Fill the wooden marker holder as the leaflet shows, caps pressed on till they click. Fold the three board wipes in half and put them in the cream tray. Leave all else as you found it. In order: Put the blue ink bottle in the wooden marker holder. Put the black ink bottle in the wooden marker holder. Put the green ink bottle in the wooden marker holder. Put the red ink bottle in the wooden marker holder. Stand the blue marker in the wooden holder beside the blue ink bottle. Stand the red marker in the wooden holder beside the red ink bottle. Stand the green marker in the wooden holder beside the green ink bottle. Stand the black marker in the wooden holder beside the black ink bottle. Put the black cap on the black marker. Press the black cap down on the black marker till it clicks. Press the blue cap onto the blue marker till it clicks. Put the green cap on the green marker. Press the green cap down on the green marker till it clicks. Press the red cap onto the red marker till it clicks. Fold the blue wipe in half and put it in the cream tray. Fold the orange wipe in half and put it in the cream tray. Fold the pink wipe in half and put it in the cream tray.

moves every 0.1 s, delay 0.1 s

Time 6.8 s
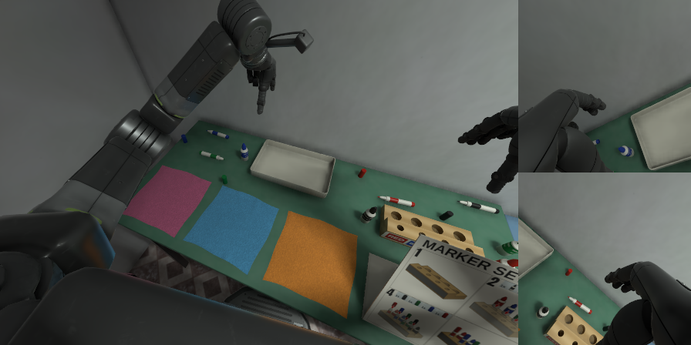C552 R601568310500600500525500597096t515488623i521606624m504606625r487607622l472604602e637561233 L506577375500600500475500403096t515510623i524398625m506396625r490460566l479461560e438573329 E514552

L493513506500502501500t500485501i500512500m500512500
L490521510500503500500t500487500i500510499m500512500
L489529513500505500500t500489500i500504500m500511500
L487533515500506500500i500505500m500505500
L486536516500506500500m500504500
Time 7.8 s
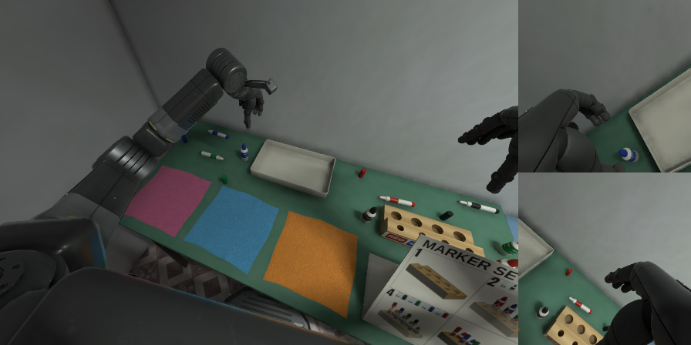C552 R601568310500600500524500597096t515488623i521606624m504606625r487607622l472604602e637561233 L495606389500600500460500408060t515491624i524416625m506415625r490460566l479461559e428586322 E514552

L486537517500506500500
L486536517501506499500
L485537517501506500500
L485537517501506500500
L487534515500505500500
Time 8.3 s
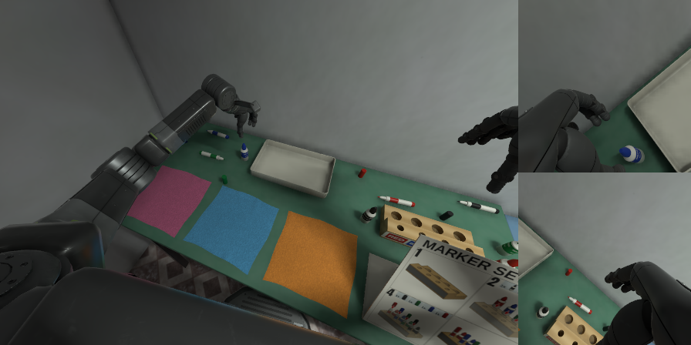C552 R601568310500600500525500597096t515488623i521606624m504606625r487607622l472604602e637561233 L489625398499600500451499413060t515491624i524416625m506415625r490460566l479461559e426590319 E514552

L488531514500504500500
L491522510501503500500
L494515506501503500500
L497507503
hold
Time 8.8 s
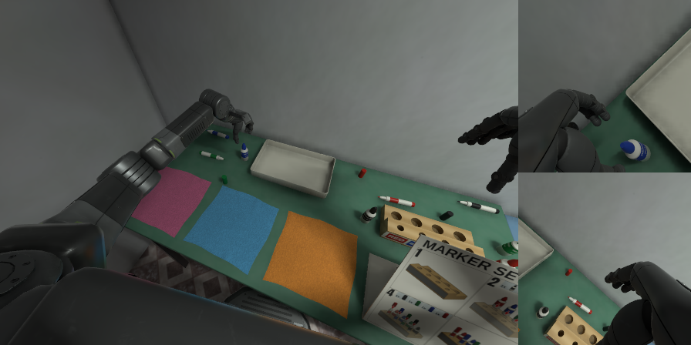C552 R601568310500600500525500597096t515488623i521606624m504606625r487607622l472604602e637561233 L485636403499600500446499416060t515491624i524416625m506415625r490460566l479461559e428592318 E514552

hold
L499498499
hold
Lt500496500i500504500m500504500
L499501499t500495500m500505500
L499505499t500499500i500501500m500502500
L499510499500500499500t501489499i500505500m500505499r500500499l500500499
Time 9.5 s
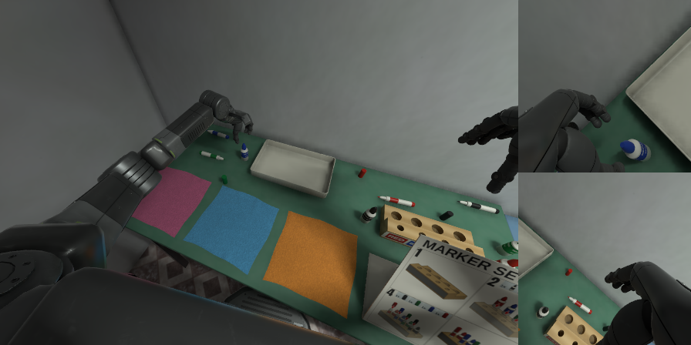C552 R601568310500600500525500597096t515488623i521606624m504606625r487607622l472604602e637561233 L485637403499600500446500416053t515487624i524419625m506419625r490460566l479461559e428592318 E514552

L499514500t500498500i500501500m501502500r500499500l499500500
L499517500t500491499i500505499m500505499r500500499l500500499
L499520499t499503500i500499500m500499500r500500501l500500501
L500521499t500503500
L500521499
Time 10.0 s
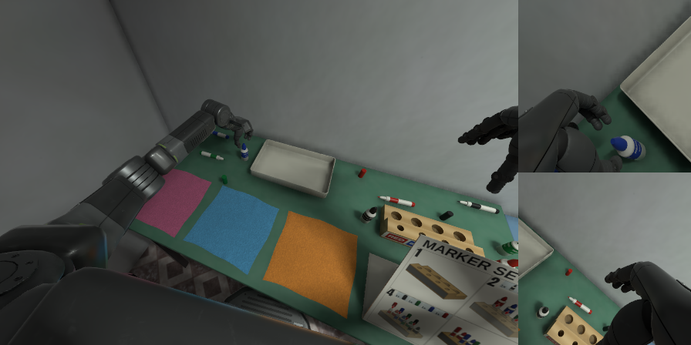C552 R601568310500600500525500597096t515488623i521606624m504606625r487607622l472604602e637561233 L485646403500600500446500416047t515483624i524421625m506421625r490460566l479461559e430595317 E514552

L499520499
L499520499
L499518499
L500515499
L499510500
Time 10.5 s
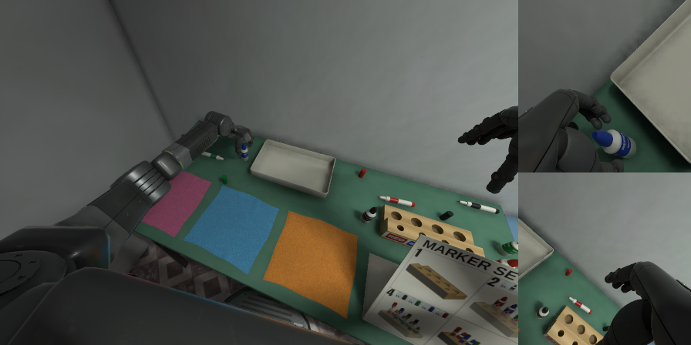C552 R601568310500600500524500597096t515488623i521606624m504606625r487607622l472604602e637561233 L485655403500600500446500416050t515485624i524421625m506420625r490460566l479461560e433598316 E514552

L499506500
hold
L499500499
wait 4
L499498499
L498498498
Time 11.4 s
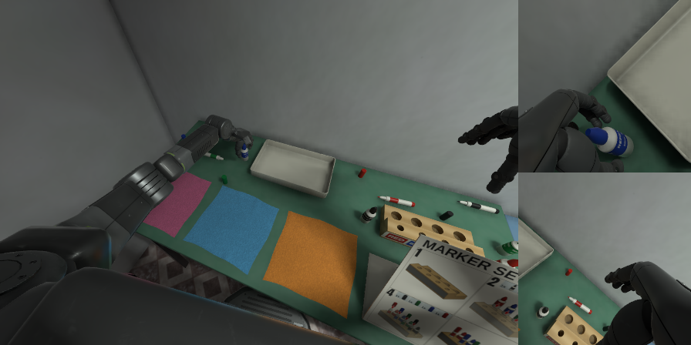C552 R601568310500600500525500597096t515488623i521606624m504606625r487607622l472604602e637561233 L485657403500600500446500416050t515485624i524421625m506420625r490460566l479461560e434598316 E514552

hold
hold
hold
Lt500496500i500504500m500503500
Lt500495500i500505500m500504500
Lt500495500i500505500m500504500
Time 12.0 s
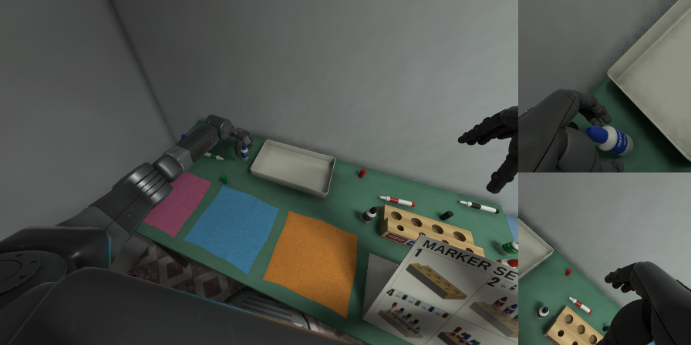C552 R601568310500600500525500597096t515488623i521606624m504606625r487607622l472604602e637561233 L485657403500600500446500416045t515483624i524424625m506423625r490460566l479461560e433599315 E514552

Lt500496500i500505500m500504500
Lt500496500i500505500m500504500
Li500505500m500504500
Lt500497500i500505500m500504500
Lt500497500i500505500m500504500
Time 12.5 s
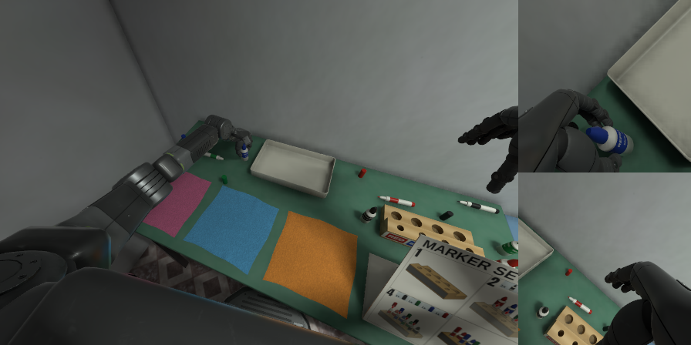C552 R601568310500600500525500597096t515488623i521606624m504606625r487607622l472604602e637561233 L485657403500600500446500416033t515478624i524431625m506429625r490460566l479461560e434598315 E514552

Lt500497500i500505500m500504500
Lt500497500i500505500m500504500
Lt500501500i500500499m500504500
Li500500499m500504500
Lm500504500
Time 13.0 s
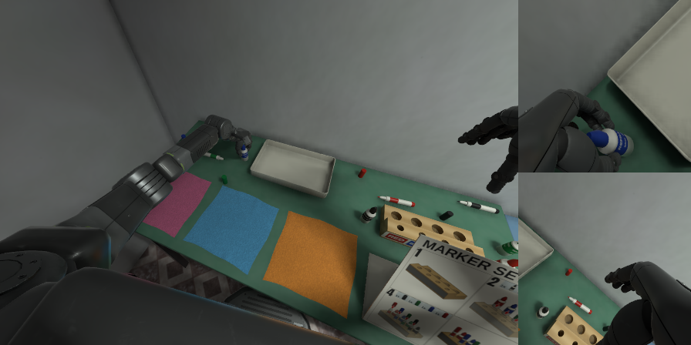C552 R601568310500600500524500597096t515488623i521606624m504606625r487607622l472604602e637561233 L485657403500600500446500416028t515477624i524434625m506435625r490460566l479461560e433598315 E514552

Li500499500m500501500
Lt500493499i499502500r500500499l500500499
Lt500488498i499504499m500502499r500500497l501500497
Lt500491499i499503500
Li500504499m500504498r500500497
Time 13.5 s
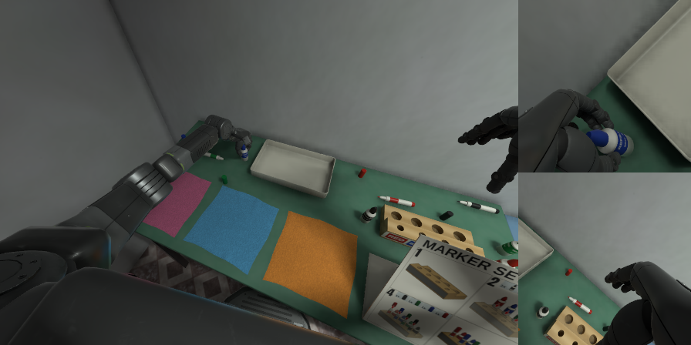C552 R601568310500600500525500597096t515488623i521606624m504606625r487607622l472604602e637561233 L485657403500600500446500416026t515475624i524433625m506435625r490460564l479461557e434599315 E514552

Lt501492498i499505499m500505498r500500497l501500497
Lt501490498m500506498
Lr500500497
Lt501488497i499507498m500507498r500500497l500500498
L500496500l500500498
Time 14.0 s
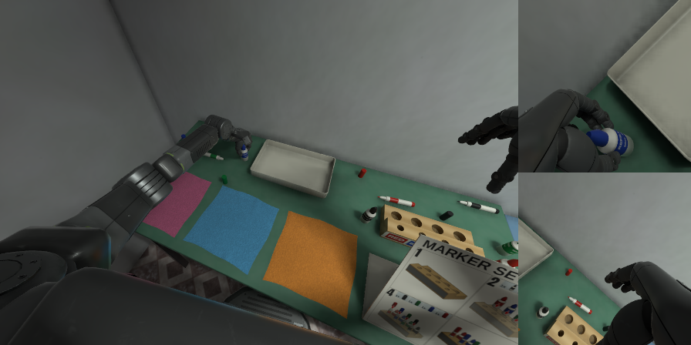C552 R601568310500600500525500597096t515488623i521606624m504606625r487607622l472604602e637561233 L485657403500600500446500416025t515475624i523434625m506435625r490460560l479461554e434598315 E514552

L500492500e496495502
L499483500r500499498l500499498
L498474500
L499465500
L500461499500500499500r499499499l500499499
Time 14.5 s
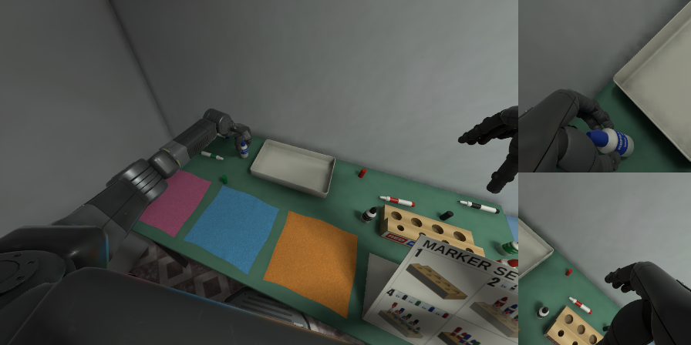C552 R601568310500600500524500597096t515488623i521606624m504606625r487607622l472604602e637561233 L485648403500600500446500416025t515475624i523434625m506436625r490459557l479460552e430595317 E514552

L502461498
L506463495
L511469491500502500500r500499499l500499500
L517474487500504500500
L523480482500505500500
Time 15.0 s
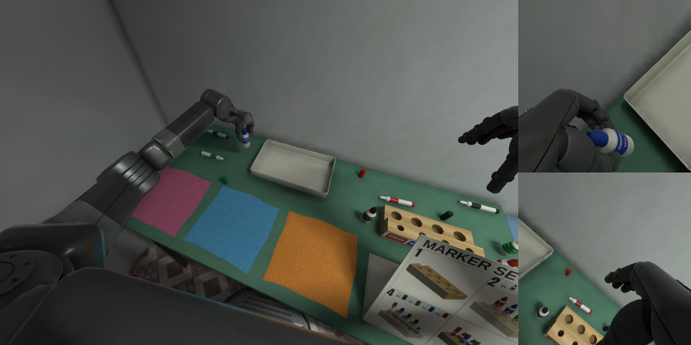C552 R601568310500600500525500597096t515488623i521606624m504606625r487607622l472604602e637561233 L489632400501600501444501417025t515475624i523434625m506436625r490458556l478458551e428592318 E514552

L529485479499506500500
L531489476499506500500
L532489476500506500500
L532488476500506500500
L532489475500507500500
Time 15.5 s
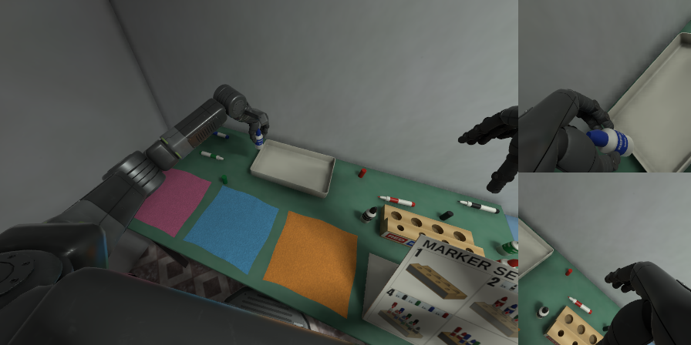C552 R601568310500600500524500597096t515488623i521606624m504606625r487607622l472604602e637561233 L504626389500600500436500423025t515475624i523434625m506436625r490458556l478458551e432593319 E514552

L532488476500507500500
L531489476500506500500
L531488476500506499500e514497504
L531489475499506499500
L531488476500507500500
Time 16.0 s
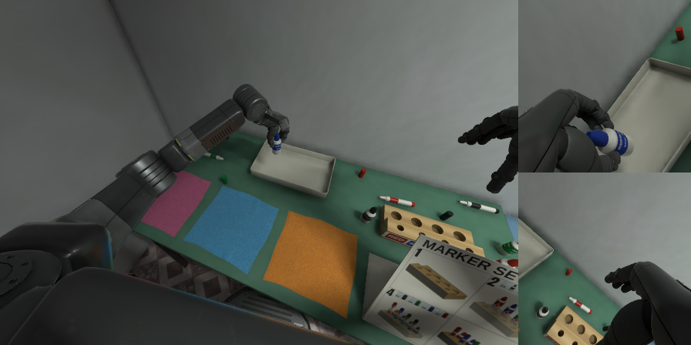C552 R601569310500600500524500597096t515488623i521606624m504606625r487607622l472604602e637561233 L520621378501600500428500430025t515475624i523434625m506436625r490458556l478458551e438592320 E514552

L532489476500507500500
L532489476500507500500
L532489476500506500500
L529489477500506500500
L526490479500505499500
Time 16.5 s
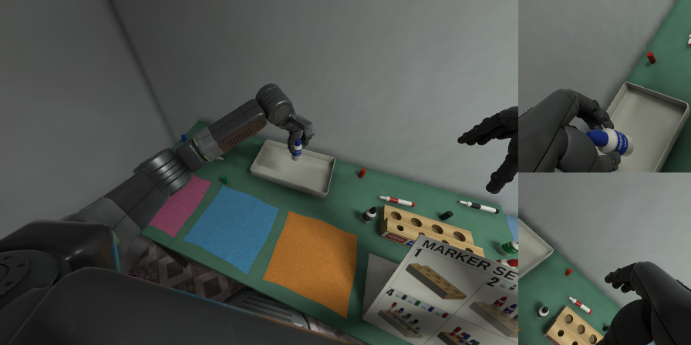C552 R601569310500600500525500597096t515488623i521606624m504606625r487607622l472604602e636561233 L536617366500600500421500439025t515475624i523434625m506436625r490458556l478458551e448592321 E514552

L518492485500504499500
L512494490
L505497495500501500500
L502498497
hold
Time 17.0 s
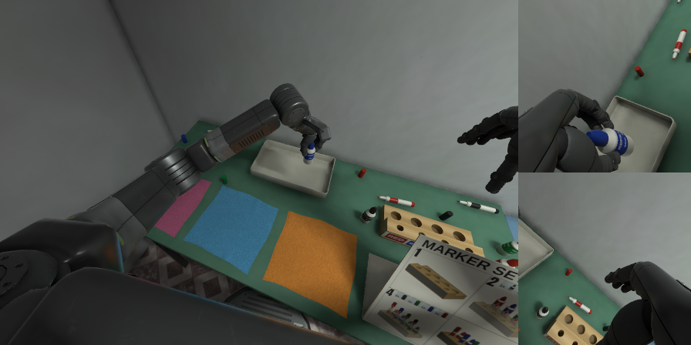C552 R601569310500600500525500597096t515488623i521606624m504606625r487607622l472604602e636561233 L542615362501600500419500442025t515475624i523434625m506436625r490458556l478458551e452591321 E514552

hold
hold
Le498495503
Le492484509
Le487473514
Le486467515
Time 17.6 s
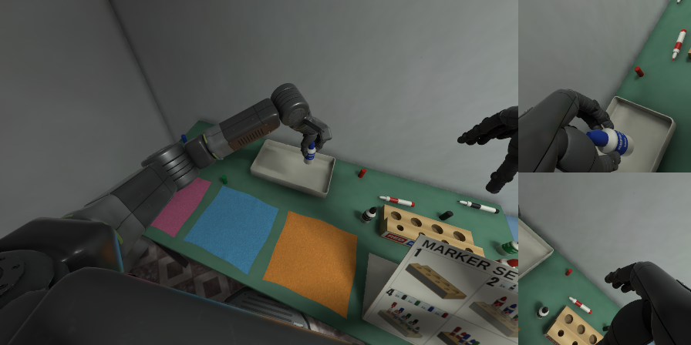C552 R601568310500600500525500597096t515488623i521606624m504606625r487607622l472604602e636561233 L542614362500600500419500442025t515475624i523434625m506436625r490458556l478458551e449586324 E514552

Lt500487497i500507499m500508497r500499499e488465514
Lt500486497e491465512
Lt501484496i499508498m500509496e493462511
L499498499e495462509
Le497462507
